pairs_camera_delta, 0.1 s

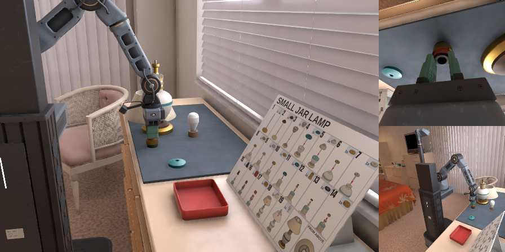R -138 27 1254, -1 94 33, -23 -32 92, 27. Base. Camera 498, 0 -94 -33

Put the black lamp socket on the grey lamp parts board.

position x=+0 y=+0 z=+0 grip=+12 | base forward=+0 left=+0 turn_left=+0.0
